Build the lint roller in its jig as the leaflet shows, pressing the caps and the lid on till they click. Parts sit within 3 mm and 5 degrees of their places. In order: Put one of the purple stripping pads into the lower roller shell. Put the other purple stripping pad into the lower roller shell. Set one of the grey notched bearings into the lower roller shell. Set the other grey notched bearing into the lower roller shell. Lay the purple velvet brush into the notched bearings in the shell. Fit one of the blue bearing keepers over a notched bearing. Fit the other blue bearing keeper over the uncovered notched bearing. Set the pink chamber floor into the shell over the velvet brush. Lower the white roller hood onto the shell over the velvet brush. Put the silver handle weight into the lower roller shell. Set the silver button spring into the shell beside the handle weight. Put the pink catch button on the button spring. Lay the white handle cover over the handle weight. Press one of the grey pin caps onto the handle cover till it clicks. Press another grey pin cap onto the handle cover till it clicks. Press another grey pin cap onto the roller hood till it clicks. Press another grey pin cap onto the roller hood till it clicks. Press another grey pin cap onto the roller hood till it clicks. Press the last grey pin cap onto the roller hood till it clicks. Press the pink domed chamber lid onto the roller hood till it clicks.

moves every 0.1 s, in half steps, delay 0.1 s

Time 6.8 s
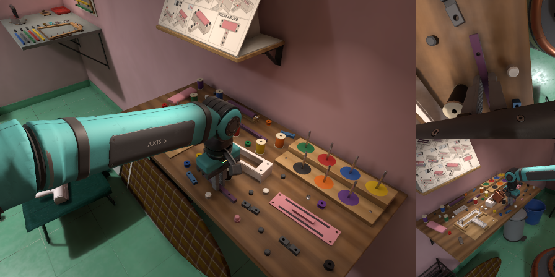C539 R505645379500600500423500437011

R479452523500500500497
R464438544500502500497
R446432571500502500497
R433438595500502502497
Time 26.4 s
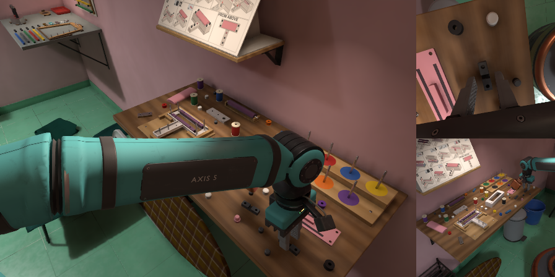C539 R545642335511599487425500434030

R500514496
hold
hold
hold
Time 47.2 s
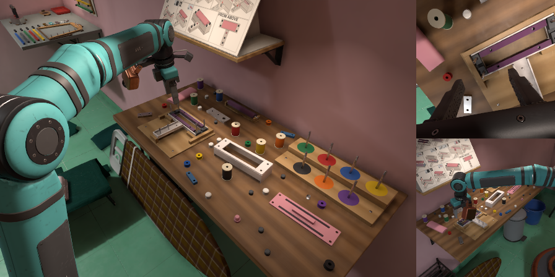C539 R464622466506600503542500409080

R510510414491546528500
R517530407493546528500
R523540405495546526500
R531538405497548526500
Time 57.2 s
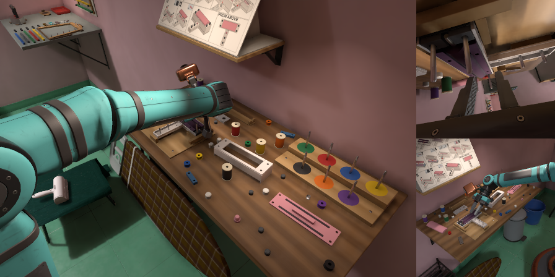C539 R475632448452565559422500438030

R517498353494508494500
R525504353492508494500
R531508353492508496500
R535510354492508496500
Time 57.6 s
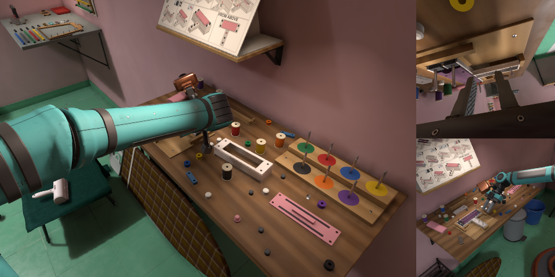C539 R478631427457568560419500441030

R535512354492508496500
R535512354492508496500
R533512357492508496500
R531510365492508496500
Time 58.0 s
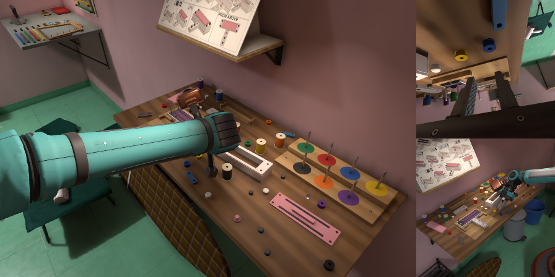C539 R483633405461570559417500445030

R523512391492506496500
R514516421492506496500
R506516452
hold
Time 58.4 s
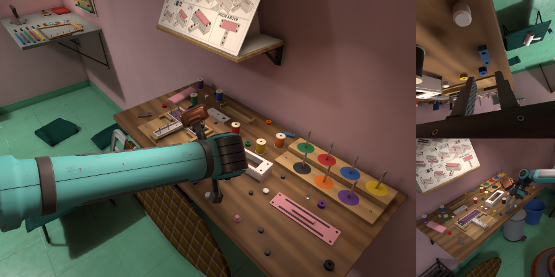C539 R487635388464573558415500448030

hold
hold
hold
R494514510
R487528521
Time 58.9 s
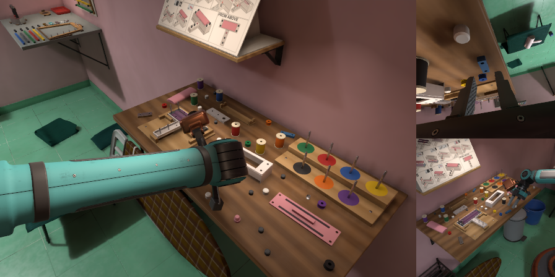C539 R487637385466574557414500449030

R483538529
R483534529
R485524521
R489514511
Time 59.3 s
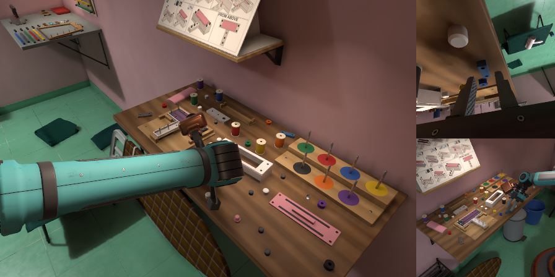C539 R486641388466574557414500449030

hold
hold
hold
R498498500500500498479
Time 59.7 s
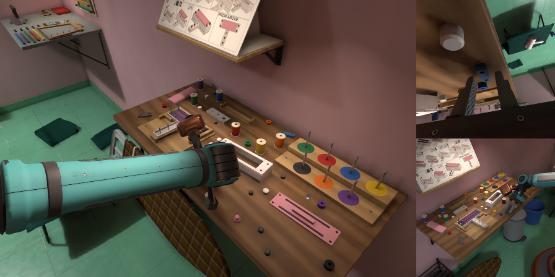C539 R485643390466574557414500449030

hold
hold
R500498498500500500500
hold
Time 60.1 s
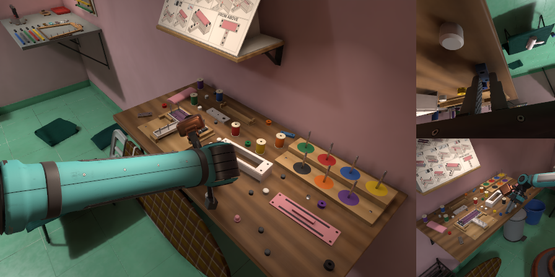C539 R484643390466575557414500449013

R500492498500502500495
R498484502500506500504
R495468514498516500500
R491454530498526500500
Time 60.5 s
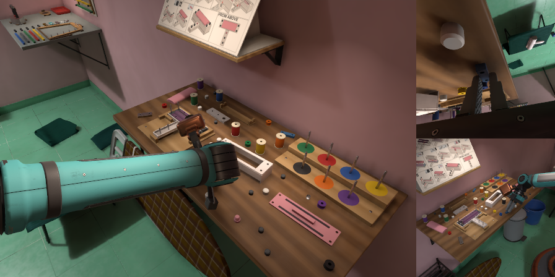C539 R485643390466575558414500450013

R485436557498536498500
R480426583500544498500
R475428603502550498500
R472442613502552500500
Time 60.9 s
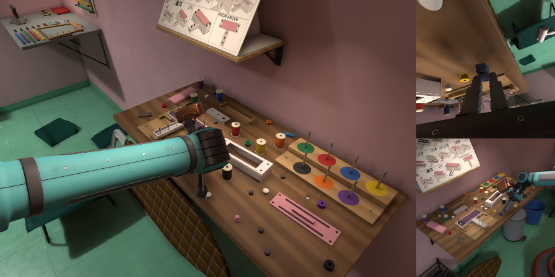C539 R483635397476576561407500463013

R472464617504554500500
R472480617502554500500
R472490617504554498500
R470490619502554498500
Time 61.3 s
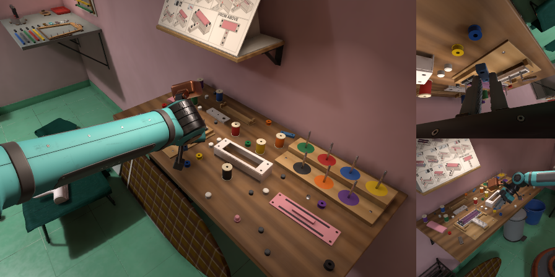C539 R479629413493576565401500490013

R470486621504552498500
R470482621502552498500
R470478621502552498500
R472476619502554498500
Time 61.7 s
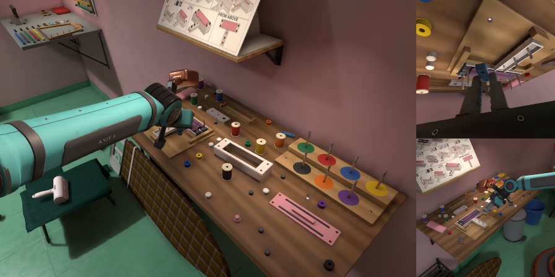C539 R475627431511576564402500517013

R472478619504554500500
R472482619504554500500
R472486621504554500500
R470490621502554498500
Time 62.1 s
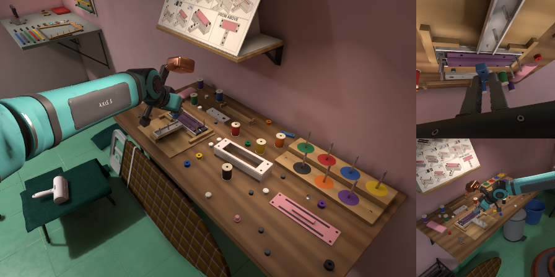C539 R471625449529575559410500544013

R473496611502552498500
R477502595502548498500
R485508567502542498500
R490510540502532498500
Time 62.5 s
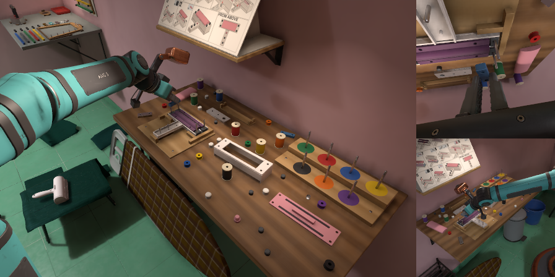C539 R467624467544575550425500566013

R495508518
hold
R500500500500504500500
hold
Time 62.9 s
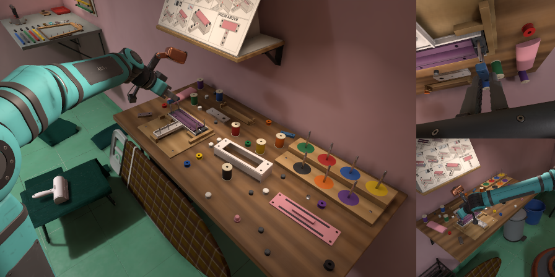C539 R466626472551574544435500576013

hold
hold
hold
R500500498
R500504498
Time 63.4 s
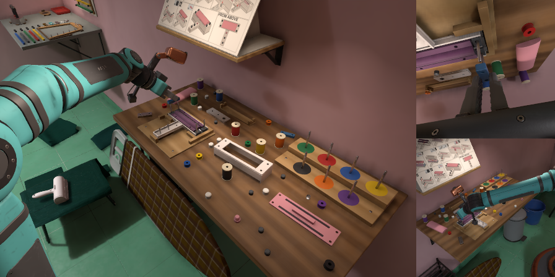C539 R466626472551574543435500576013

R500508498
R500512496
R500512496
R500512496
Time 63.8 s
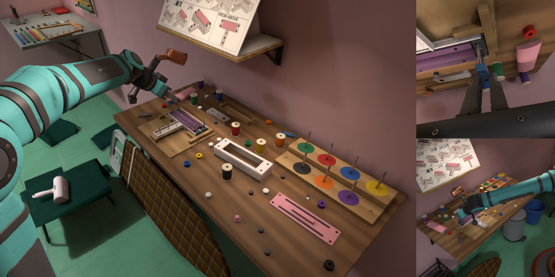C539 R466628472551574543435500576013

R500512498
R500512498
R500514498
R500512496
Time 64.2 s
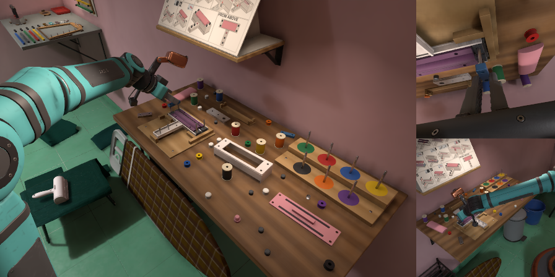C539 R466630472551574543435500576013

R500512496
R500512498
R500512498
R500512498
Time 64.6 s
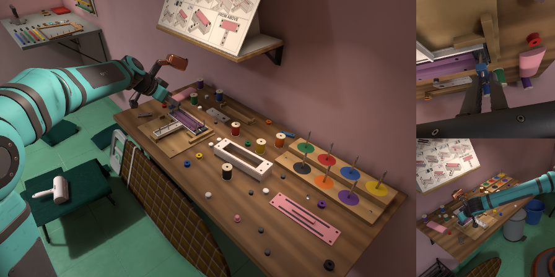C539 R466632472551574543435500576013

R500512498
R500512496
R500512496
R500512496
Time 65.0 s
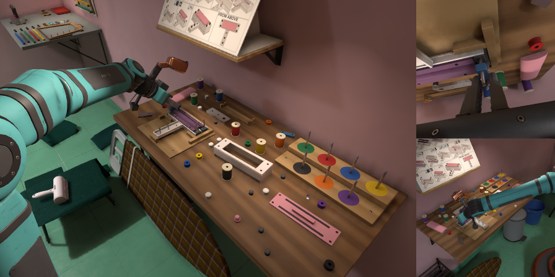C539 R466635472551574543435500576013

hold
hold
hold
hold
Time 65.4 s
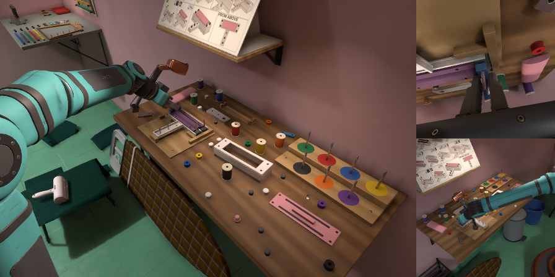C539 R466636472551574543435500576013

R498498498500500500510
R500496498502500500506
R500484498502504500500
R502470496502508500500
R506452492502516498500
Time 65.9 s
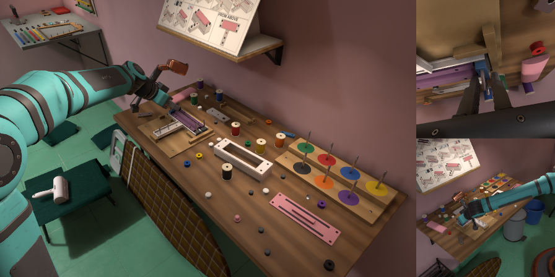C539 R466636472551574543435500576019

R513440485502524498526
R529434477502532496500
R550438470504538494500
R578462462504542492500
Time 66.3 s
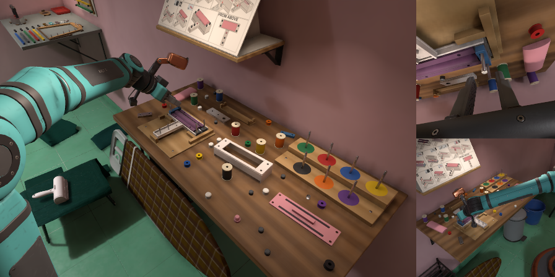C539 R468629471556574539443500582042

R604490459504542492500
R626516456502542492500
R638532459502540492500
R646534463500540492500
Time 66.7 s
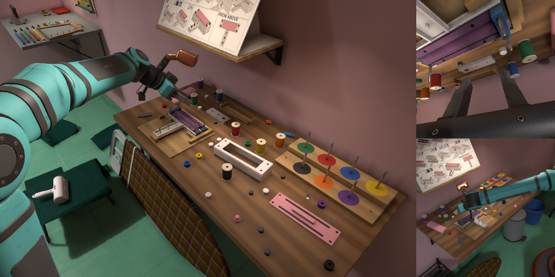C539 R481625465565571527462499592045

R650528467500540492500
R652516469500540492500
R654506470500540492500
R652504461500542492500
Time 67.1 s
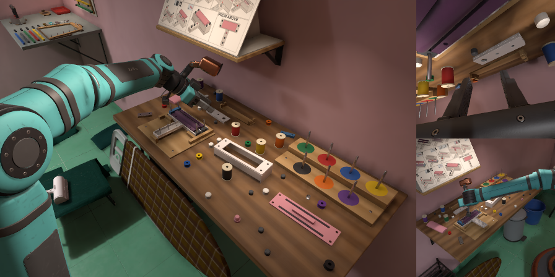C539 R503630461572568513482500598045

R650510453500544492500
R647518443500546492500
R641526435500546492500
R640524431498546494500
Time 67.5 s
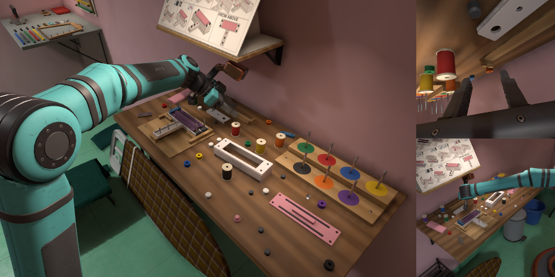C539 R525632455575566497504500600045

R640520431498546494500
R635510437498546494500
R625504446498546496500
R596502459498540498500
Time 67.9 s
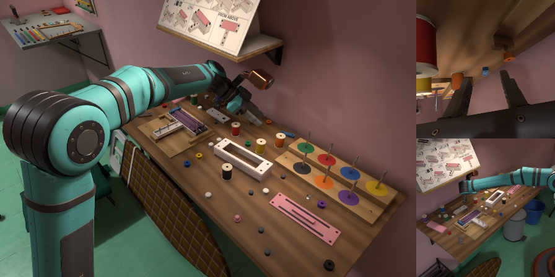C539 R546636445574564479527500596045

R566502471500534500500
R535502484
hold
R506498494
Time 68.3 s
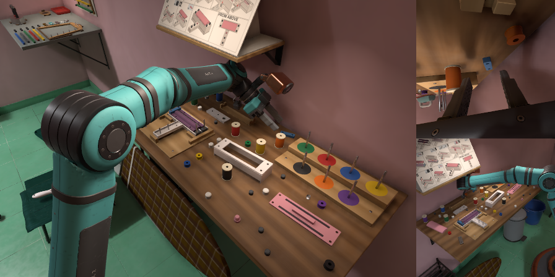C539 R559636440569563465545500589045

hold
hold
R500498498
R502500496
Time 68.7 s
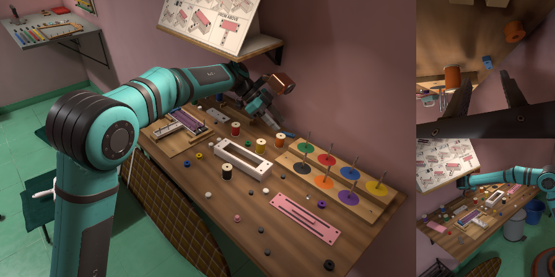C539 R560636440569563464547500589045

R517512489
R533526480500502500500
R541534476
R539534476
R529524481
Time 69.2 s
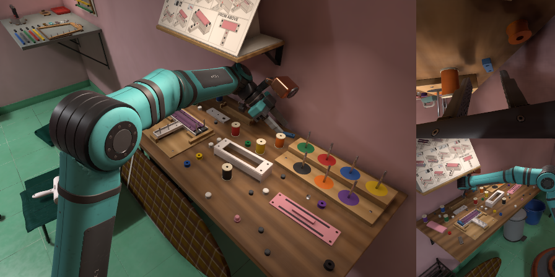C539 R563640438568563464547500588045

hold
R508506492
hold
hold
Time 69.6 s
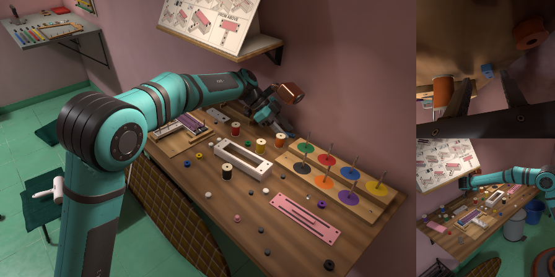C539 R567643436568563464547500588045

R500498498500500500464
hold
hold
hold
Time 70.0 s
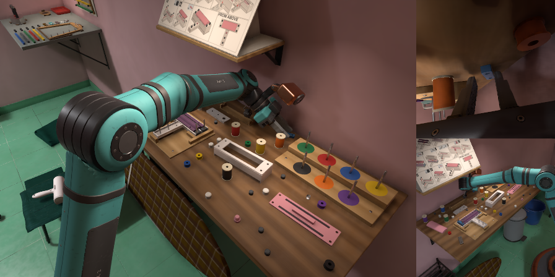C539 R567643436568563463547500588017

R500496498
R498492498500498500500
R496484498500494500495
R488472497500486500504
R474460497500476500500
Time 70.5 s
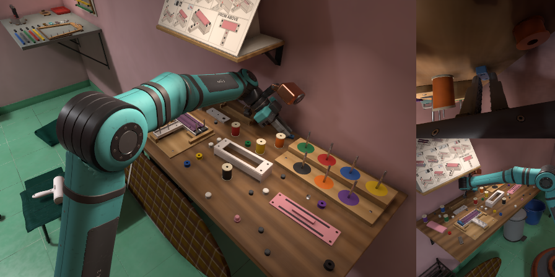C539 R567643436569563464547500588013

R448446495500468498500
R420436494500460498500
R396438491500456498500
R382448488500452500500
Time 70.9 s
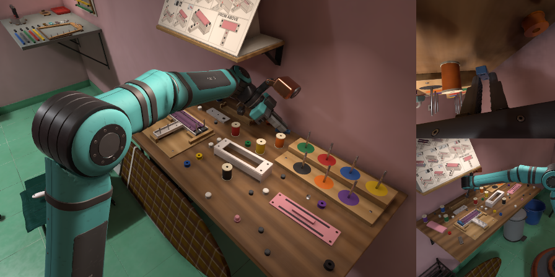C539 R561636436573563473534500594013

R380468488500450500500
R383484486500448500500
R380492490502448500500
R378490492502448500500
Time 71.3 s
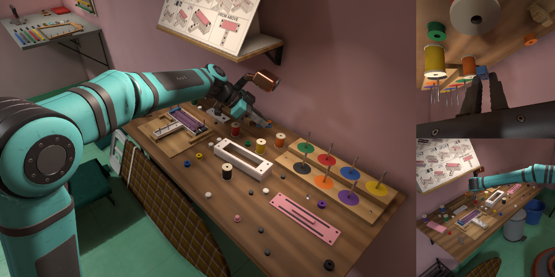C539 R544630434578562492509501600013

R374484500502448502500
R372478506500448502500
R373474514500448502500
R375472522500448502500
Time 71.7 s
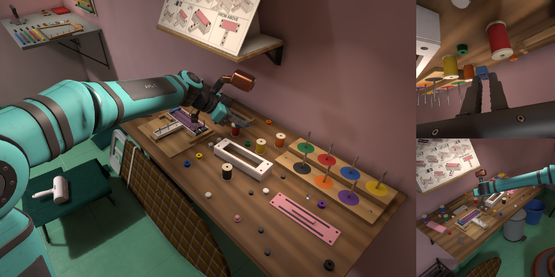C539 R525628434577562514483500598013

R372474528500448502500
R372476532500448502500
R382484528500450502500
R399492525502454502500
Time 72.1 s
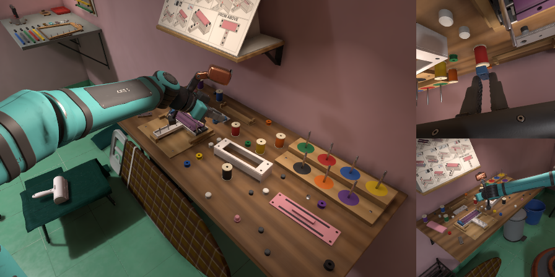C539 R506625438571562533457501590013

R429502517502462502500
R455510510502470502500
R478508503
hold
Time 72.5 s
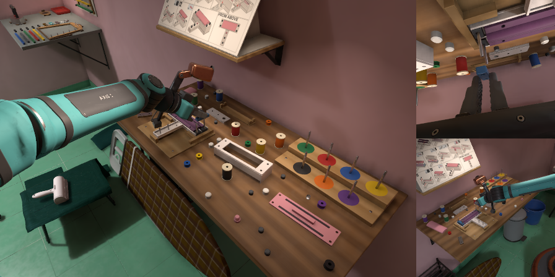C539 R493625441562562548439501579013

hold
hold
hold
R500500498
R498506498500498500500
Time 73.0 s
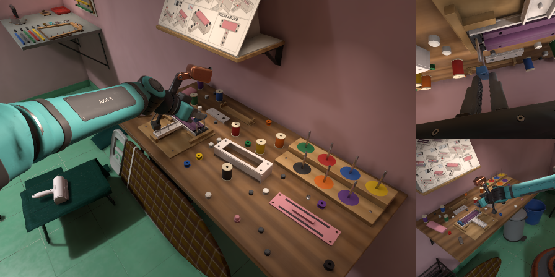C539 R492626441560563550436500576013

R498510498
R498512498498498502500
R500512498
R500512498
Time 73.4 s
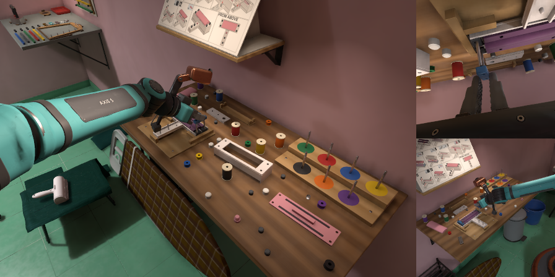C539 R492627441559563550435500576013

R500514498500500500500
R498514498
R498514498
R500512498
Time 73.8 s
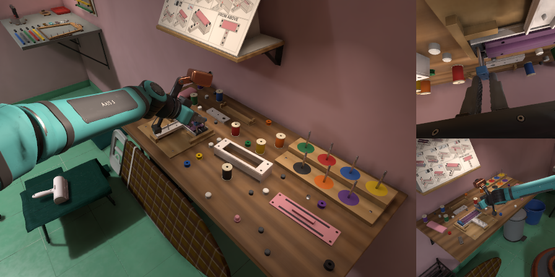C539 R492630442559563550435500576013

R500512498
R500512498
R500512498
R500512498
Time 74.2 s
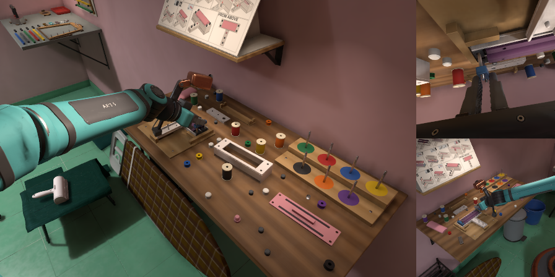C539 R492632442559563550435500576013

R500512498
R500512498
R500512498
R500514498
